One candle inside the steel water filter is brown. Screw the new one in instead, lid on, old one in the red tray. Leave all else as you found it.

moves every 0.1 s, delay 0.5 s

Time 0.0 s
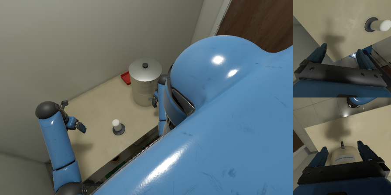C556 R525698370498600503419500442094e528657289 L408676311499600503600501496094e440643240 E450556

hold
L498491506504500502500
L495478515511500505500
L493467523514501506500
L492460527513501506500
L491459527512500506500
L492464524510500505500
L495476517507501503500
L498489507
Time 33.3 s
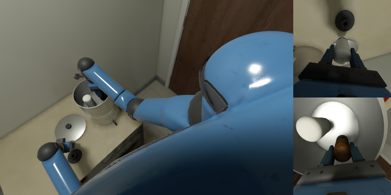C560 R432678357500600500468500595048e494636310 L390705282477594526404483479049e456656207 E463560

R500499502500446500500
R500499502500446500500
R500499501500446500500
R499499501500446500500
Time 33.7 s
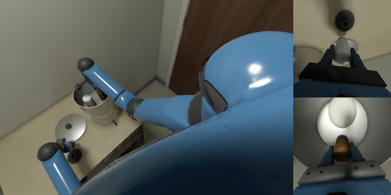C560 R432678357500600500408500540048e494636310 L390705282477594526404483479049e455656207 E463560

R499499501500446500500
R499499501500446501500
R499500501500445500500
R498500500500445500500
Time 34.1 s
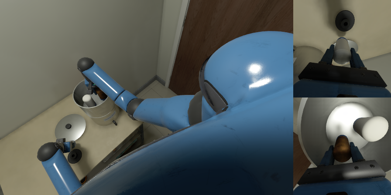C560 R432678357500600500409500459048e494636310 L390705282477594526404482479049e455656207 E463560

R498500500500446500500
R498500500500446500500
R498500500500446500500
R498500499500446500500
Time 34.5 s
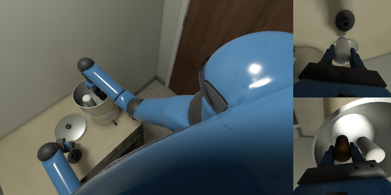C560 R432678357500600500470500405048e494636310 L390705282477594526404482479049e455656207 E463560

R499500499500446500500
R499500499500445500500
R499500499500445500500
R499500498500446500500
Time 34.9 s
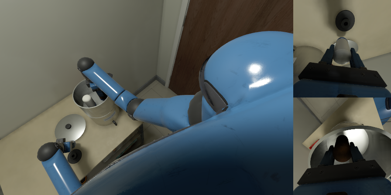C560 R432678358500600500550500413048e494636309 L390705282477594526404482479049e455656206 E463560

R499500498500446500500
R499500498500446500500
R500500498500450500510
R500500498500469500500
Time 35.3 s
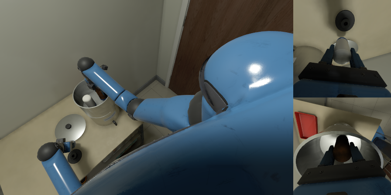C560 R432678358500600500598500480048e494636309 L390705282477594526404482479049e455656206 E463560

R500500498500489500500
hold
hold
hold
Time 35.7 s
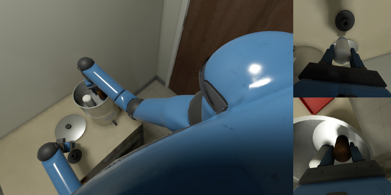C560 R432678357500600500583500556048e494636309 L390705282477594526404482479049e455656206 E463560

hold
hold
R501500500500523500500
R501499500500546500500
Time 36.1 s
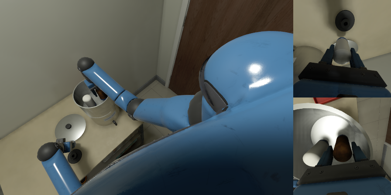C560 R432678357500600500577500564058e494636309 L390705282477594526404482479049e455656207 E463560

R500499500500554500500
R500500500500554500500
R500500500500554500500
R500499500500554500500
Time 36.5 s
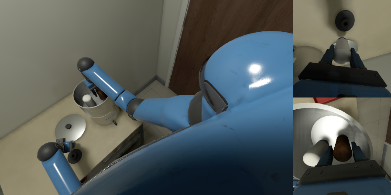C560 R432678357500600500585500552058e494636309 L390705282477594526404482479049e455656206 E463560

R500499500500554500500
R500500500500554500500
R501500500500554500500
R501499499500554500500
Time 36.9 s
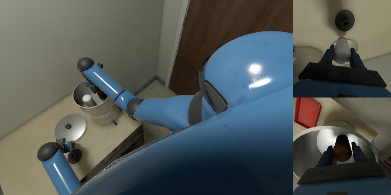C560 R432678357500600500596500472058e494636309 L390705282477594526404482479049e455656207 E463560

R500499499500554500500
R500500500500554500500
R500500500500554500500
R500500500500554501500
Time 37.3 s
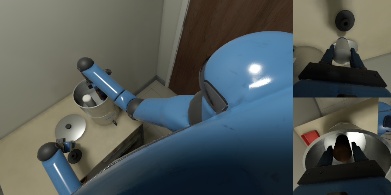C560 R432678357500600500544500410058e494636309 L390705282477594526404482479049e455656207 E463560

R500499500500554501500
R501499500500554500500
R501500500500554500500
R500500499500554500500
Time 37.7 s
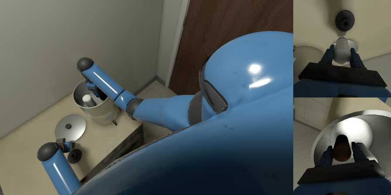C560 R432678357500600500463500407058e494636309 L390705282477594526404482479049e455656207 E463560

R500500500500554500500
R500499500500554500500
R501499500500554501500
R500499500500554501500
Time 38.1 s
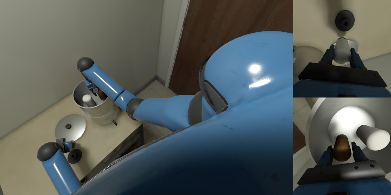C560 R432678357500600500406500465058e494636309 L390705282477594526404482479049e455656207 E463560

R500500500500554500500
R500500499500554500500
R500500499500554500500
R500500500500554500500
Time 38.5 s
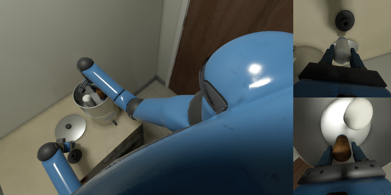C560 R432678357500600500411500546058e494636309 L390705282477594526404482479049e456656206 E463560

R501499500500554500500
R501499500500551500500
R500500500500531500500
R500500500500510500500
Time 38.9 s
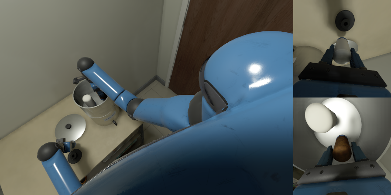C560 R432678357500600500475500597058e494636309 L390705282477594526404482479049e455656207 E463560

hold
R500499499500500500480
hold
hold
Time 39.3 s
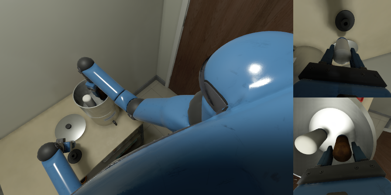C560 R432678357500600500541500591058e494636310 L390705282477594526404482479049e455656207 E463560

hold
hold
hold
hold
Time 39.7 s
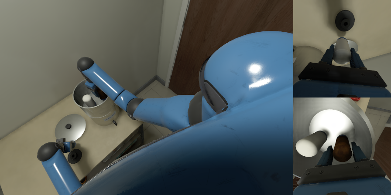C560 R432678357500600500543500590058e494636310 L390705282477594526404482479049e455656207 E463560

hold
hold
hold
hold
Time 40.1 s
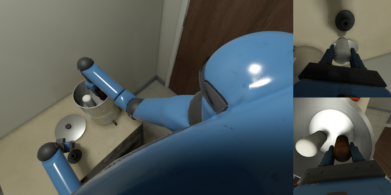C560 R432678357500600500543500590048e494636309 L390705282477594526404482479049e455656206 E463560

hold
R500499499500477500500
R500499499500453500500
R500499499500446500500
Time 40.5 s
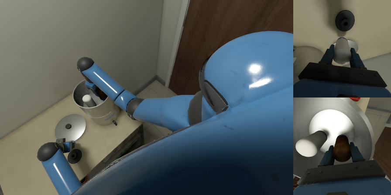C560 R432678357500600500543500590048e494636309 L390705282477594526404482479049e455656206 E463560

R500499499500446500500
R500499499500446500500
R500499499500446500500
R500499499500446500500
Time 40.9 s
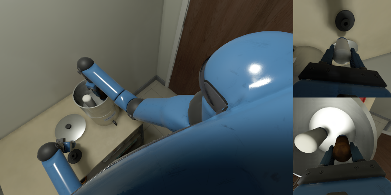C560 R432678357500600500509500600048e494636309 L390705282477594526404482479049e455656206 E463560

R500499500500446500500
R500499500500446500500
R500499500500446500500
R500499500500446500500
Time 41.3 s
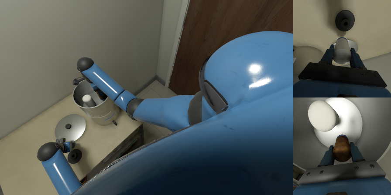C560 R432678357500600500432500574048e494636309 L390705282477594526404482479049e455656206 E463560

R499499500500446500500
R499499500500446500500
R499499500500445500500
R499499500500445500500
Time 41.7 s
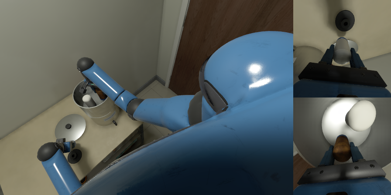C560 R432678357500600500400500499048e494636309 L390705282477594526404482479049e455656207 E463560

R499499499500446500500
R499499499500446500500
R499500499500446500500
R499500499500446500500
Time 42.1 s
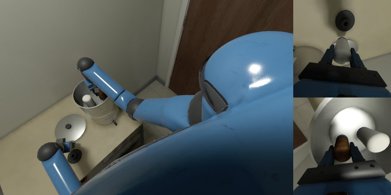C560 R432678357500600500434500425048e494636309 L390705282477594526404482479049e455656206 E463560

R499500499500446500500
R499500499500446500500
R499500499500446500500
R499500499500446500500
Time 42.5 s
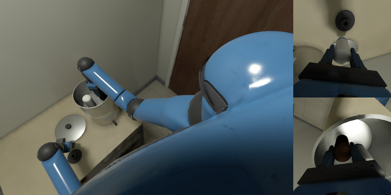C560 R432678357500600500511500401048e494636309 L390705282477594526404482479049e455656206 E463560

R499500498500445500500
R499500498500445500500
R499500498500446500500
R499500498500446500500
